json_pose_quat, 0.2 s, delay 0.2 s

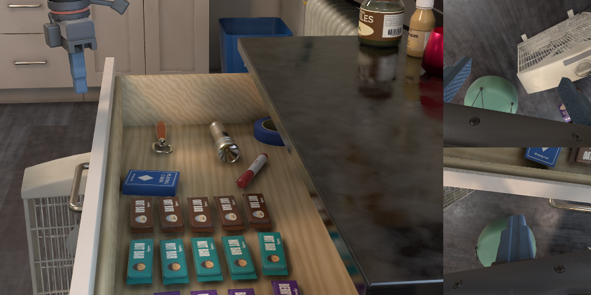R 375 -537 178, 4 -4 -100, -55 -83 1, 0. L 836 -72 226, 0 0 -100, 0 -100 0, 110. Camera -526 -1345 558, 80 47 -38, 51 -86 1
{"right": {"position": [0.375, -0.537, 0.178], "rotation": [0.014, 0.957, -0.288, 0.026], "gripper": 0.000}, "left": {"position": [0.836, -0.072, 0.226], "rotation": [0.001, -1.000, 0.000, 0.001], "gripper": 0.110}}

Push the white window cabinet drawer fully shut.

{"right": {"position": [0.378, -0.527, 0.121], "rotation": [0.018, 0.909, -0.416, 0.035]}, "left": {"rotation": [0.001, -1.000, 0.000, 0.000]}}
